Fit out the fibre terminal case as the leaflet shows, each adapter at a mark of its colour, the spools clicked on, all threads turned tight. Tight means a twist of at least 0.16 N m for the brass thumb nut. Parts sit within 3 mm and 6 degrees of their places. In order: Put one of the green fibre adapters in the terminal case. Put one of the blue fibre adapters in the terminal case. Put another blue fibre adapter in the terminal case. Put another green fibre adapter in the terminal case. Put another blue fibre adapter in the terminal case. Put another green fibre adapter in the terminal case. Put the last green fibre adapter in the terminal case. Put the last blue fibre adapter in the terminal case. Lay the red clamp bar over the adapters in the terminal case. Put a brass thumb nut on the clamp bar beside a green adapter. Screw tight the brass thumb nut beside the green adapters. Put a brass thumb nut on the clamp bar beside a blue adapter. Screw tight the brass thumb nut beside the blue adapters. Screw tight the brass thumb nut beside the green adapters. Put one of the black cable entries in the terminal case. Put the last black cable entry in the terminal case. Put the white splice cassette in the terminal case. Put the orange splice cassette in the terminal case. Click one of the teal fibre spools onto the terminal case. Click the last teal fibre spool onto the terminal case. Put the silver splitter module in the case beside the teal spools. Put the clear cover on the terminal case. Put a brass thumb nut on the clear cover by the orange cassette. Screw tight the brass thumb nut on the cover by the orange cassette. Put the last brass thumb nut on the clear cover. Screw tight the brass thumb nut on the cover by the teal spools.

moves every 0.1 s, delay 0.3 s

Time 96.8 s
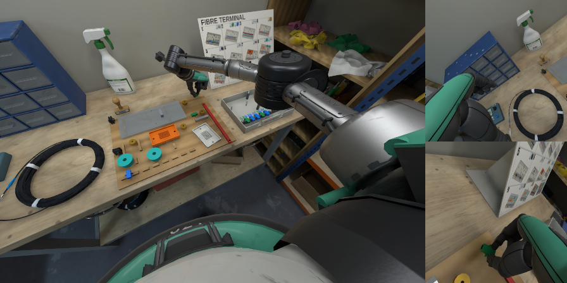C555 R479602390500600503559498581001t515535624i516557625m507544563r490542556l478541551e534541318 L382515278500600500548500412096t515512623i521394624m504394625r487393622l472396602e375524198 E482552

R500508500
hold
hold
hold
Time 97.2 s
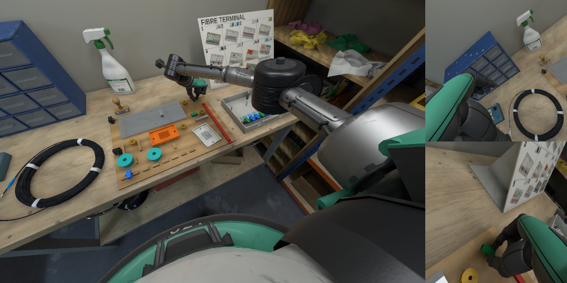C555 R478608389500600504559497581001t515535624i516557625m507545563r490542556l478542551e532544317 L382515278500600500548500412096t515512623i521394624m504394625r487393622l472396602e375524198 E482552

Rt501508498i501493498
Rt500501500i500499500
Rt500499500i500501500
R500500499t500498500i500501500
Rt500498500i500502500
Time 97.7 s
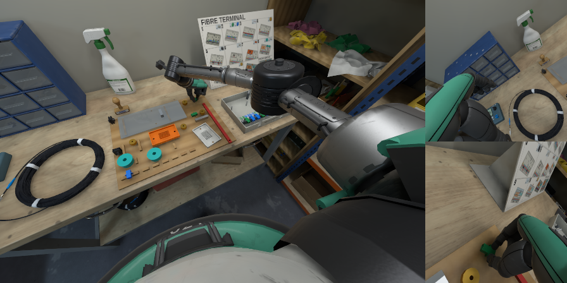C555 R478608389500600504559497581001t515534624i516557625m507545563r490542556l478542551e532545317 L382515278500600500548500412096t515512623i521394624m504394625r487393622l472396602e375524198 E482552

Rt500497500i499503500
Rt500490500i499511499m500499504r500500503l500499503
Rt500488500i499510500r500499504
Rt501488500m500499508r501497504l501498506
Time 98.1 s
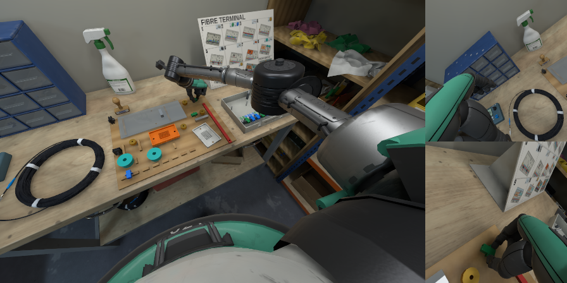C555 R478608389500600504559497581005t515532624i516559626m507545563r490542556l478542551e532545317 L382515278500600500548500412096t515512623i521394624m504394625r487393622l472396602e375524198 E482552

Rt500492500m500500505r500499505
R500495500l500500503
R500487500t500498500m500500502r500500504l500500502
R500482500500497500500i500503500m500500502r500500502l500500502
